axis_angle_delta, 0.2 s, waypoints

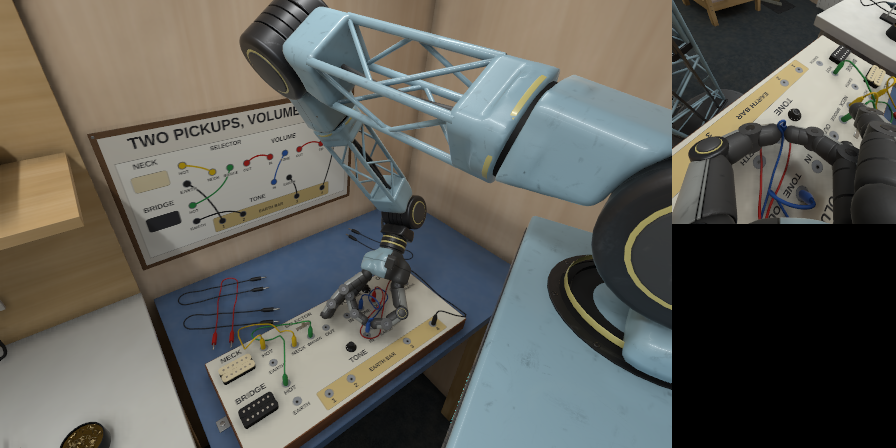R 394 -131 77, -12 76 -64, 96 26 13, 3, tips 0 -16 159, 30 94 176, 0 10 161, -30 94 177. Base. Camera 182 341 724, 44 -68 -59, -84 -55 2

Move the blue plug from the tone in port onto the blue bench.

position: -0.6 1.3 -0.1; gripper: 0.0; thumb: 0.0 1.1 -0.7; index: 0.0 0.0 0.0; middle: 0.0 -1.6 -0.9; ring: 0.0 0.0 0.0
base: 0.0 0.0 0.1
